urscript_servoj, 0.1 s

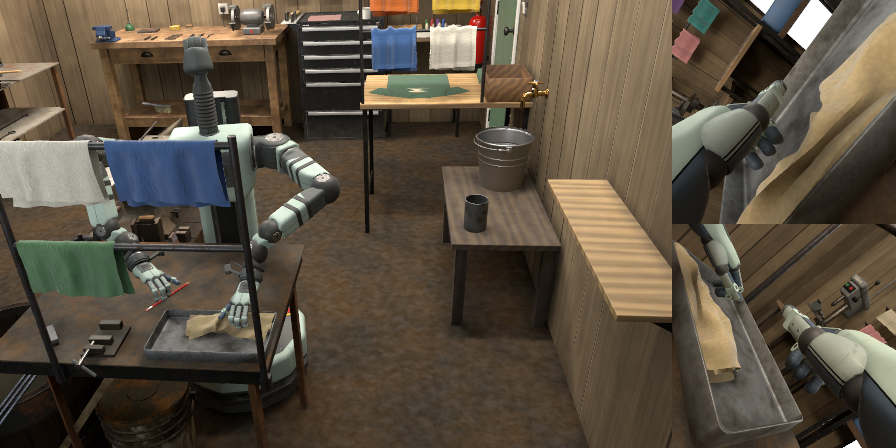R joints 124 18 5 110 -37 27 -58, 565 -109 799, 37 27 -89, 73 51 46, 0, tips 54 80 67, 19 67 88, 4 71 93, -11 66 89. L joints 83 36 81 92 30 36 -67, 627 103 743, 26 -6 -96, -93 24 -27, 0, tips 54 -81 67, 20 -67 88, 4 -70 93, -11 -66 89. Torso joints 592. Base. Camera 1912 309 1724, -88 4 -47, 7 100 -4
servoj([2.1671, 0.3096, 0.0864, 1.9190, -0.6529, 0.4767, -1.0108]) # right
rq_move(255) # right
set_thumb([0.054, 0.080, 0.067]) # right
set_index([0.019, 0.067, 0.088]) # right
set_middle([0.004, 0.071, 0.093]) # right
set_ring([-0.011, 0.066, 0.089]) # right
servoj([1.4554, 0.6221, 1.4056, 1.6026, 0.5161, 0.6287, -1.1698]) # left
rq_move(255) # left
set_thumb([0.054, -0.081, 0.067]) # left
set_index([0.020, -0.067, 0.088]) # left
set_middle([0.004, -0.070, 0.093]) # left
set_ring([-0.011, -0.066, 0.089]) # left
set_torso([0.592])
set_base([0.000, 0.000, 0.0000])

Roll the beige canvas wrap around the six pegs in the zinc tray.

set_thumb([0.054, 0.080, 0.066]) # right
set_ring([-0.011, 0.066, 0.088]) # right
servoj([1.4382, 0.6061, 1.3942, 1.6004, 0.5059, 0.6651, -1.1512]) # left
set_index([0.019, -0.067, 0.088]) # left
set_middle([0.004, -0.071, 0.093]) # left
